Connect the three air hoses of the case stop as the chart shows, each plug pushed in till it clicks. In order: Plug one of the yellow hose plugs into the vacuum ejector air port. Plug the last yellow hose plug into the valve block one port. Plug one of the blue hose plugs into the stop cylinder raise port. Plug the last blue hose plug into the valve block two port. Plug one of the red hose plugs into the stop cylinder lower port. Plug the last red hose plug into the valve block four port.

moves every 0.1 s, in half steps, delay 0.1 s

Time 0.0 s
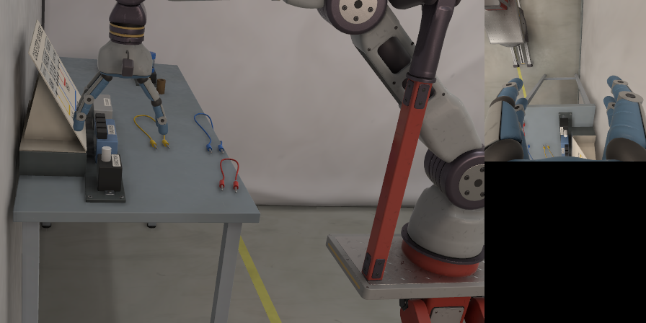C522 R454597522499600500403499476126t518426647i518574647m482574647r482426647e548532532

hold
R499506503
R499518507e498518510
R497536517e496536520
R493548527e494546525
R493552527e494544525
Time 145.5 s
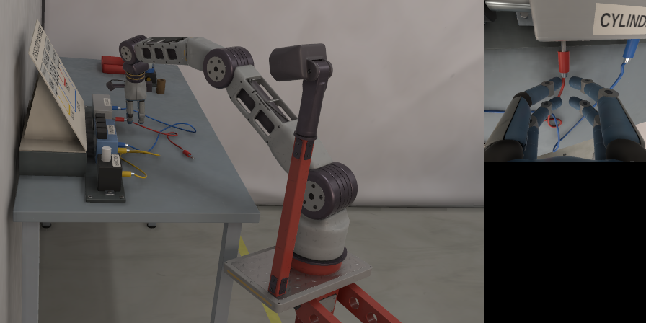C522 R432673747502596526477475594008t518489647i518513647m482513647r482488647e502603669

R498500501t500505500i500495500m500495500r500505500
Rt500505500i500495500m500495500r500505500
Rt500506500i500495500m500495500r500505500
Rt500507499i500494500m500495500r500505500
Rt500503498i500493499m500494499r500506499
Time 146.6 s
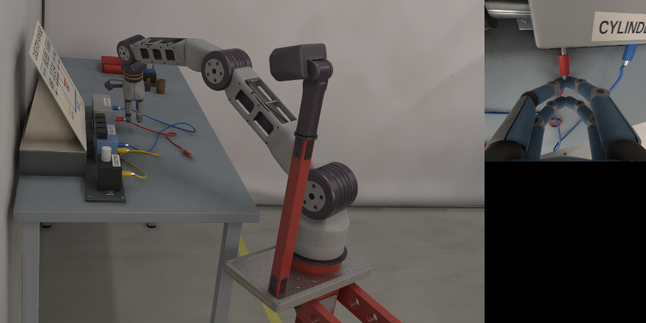C522 R431673747503596526477475594000t517496647i518505647m482505647r482495647e501605670

R463500486t501529481r500538471
R468500488
hold
hold
R481500493
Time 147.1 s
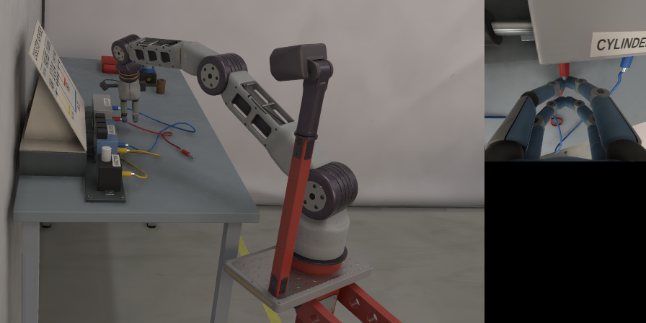C522 R428673746504596527478475594000t517496647i518506648m482505647r482495647e498608669

hold
R483500492
hold
hold
R489500494m500462472r500538472
R496500495t501519487i500472480m500473481r500527481
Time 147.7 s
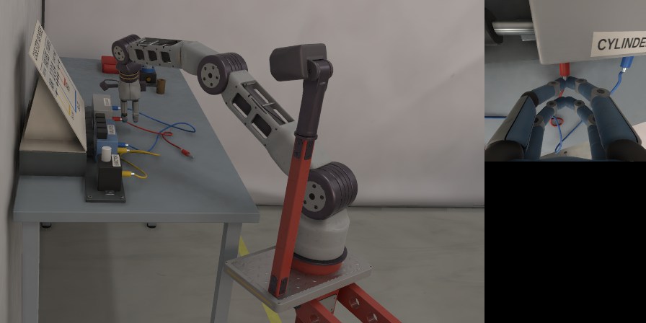C522 R428673746503596527477474594000t517496647i518506648m482505647r482495647e498607669

R496500495t501500496i500494493m500495494r500505494
R493496494t501486500i500511499m500512499r500488499
R494480492t501483501i500514500m500514500r500486500
R500462487t501483502i500515501
R523450494500496500500t501494500i500508500m500507501r500493501
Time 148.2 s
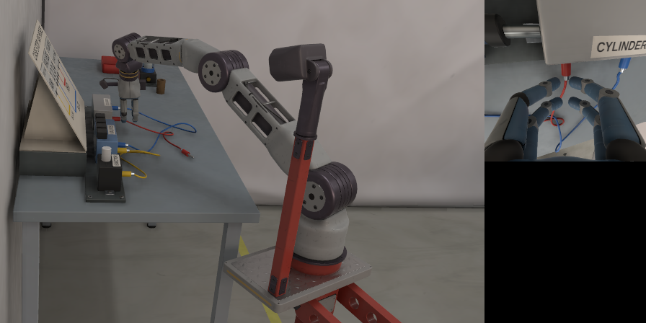C522 R427670744502596527477474594017t518483646i518516646m482515646r482485646e499605668

R541448499498488501500i500502500
R549466491496468500500t500502500i500499500
R547492478492448497500
R547504474491438495500
R547508472490436498500t500501500i500499500
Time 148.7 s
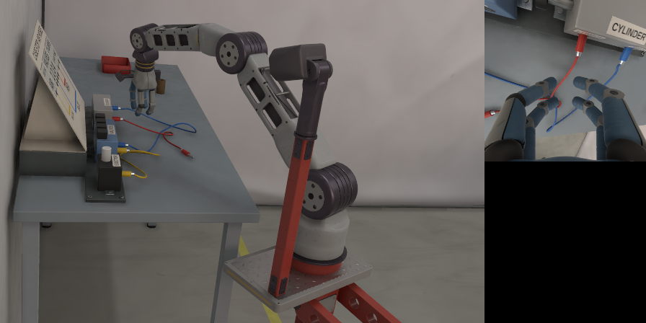C522 R439662741496597523451478584024t519480647i518520646m482519646r482481646e509590665

R544510471491434495500
R545510473493434494500
R545510473492434493500
R545508473492434493500
R542508472494434492500
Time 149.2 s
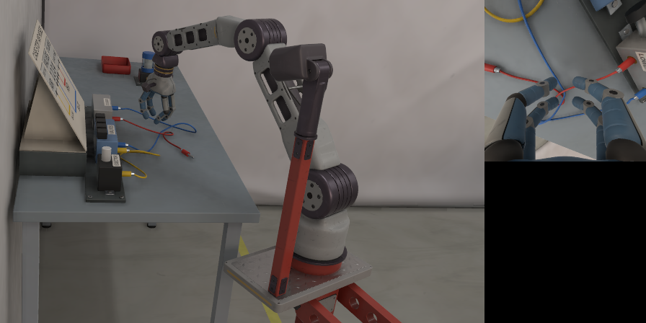C522 R451665734490599512410486541022t519481646i518519646m482519646r482481646e520580661

R542508472496434491500
R543510474496436491500
R545510473496436491500
R544508471498434492500
R540508473500436491500
